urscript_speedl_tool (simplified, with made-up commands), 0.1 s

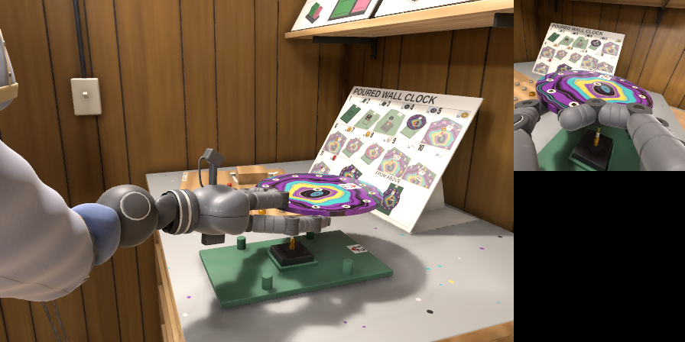R 49 225 612, 80 16 59, 60 -11 -79, 81, tips 0 -81 174, 15 -26 119, -15 71 178. Camera 337, 0 27 96, 100 0 0

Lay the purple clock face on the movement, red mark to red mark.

speedl(in_tool([-0.012, 0.043, -0.030, 0.00, 0.00, 0.00]), a=5)
rq_move(118)
set_thumb([0.000, 0.000, 0.000])
set_index([0.000, 0.000, 0.000])
set_middle([0.000, 0.000, 0.000])
